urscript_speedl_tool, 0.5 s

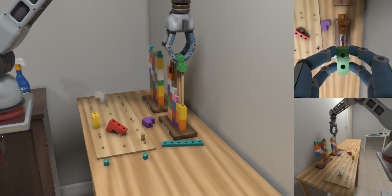R 102 255 1101, -3 99 13, 96 -1 28, 18, tips 19 -17 146, 18 17 146, -18 17 146, -18 -17 146. Camera 1386, -1 35 94, 100 4 0

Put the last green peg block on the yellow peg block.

speedl(in_tool([-0.017, 0.001, 0.117, 0.00, 0.00, 0.00]), a=5)
rq_move(249)
set_thumb([0.000, 0.000, 0.000])
set_index([0.000, 0.000, 0.000])
set_middle([0.000, 0.000, 0.000])
set_ring([0.000, 0.000, 0.000])
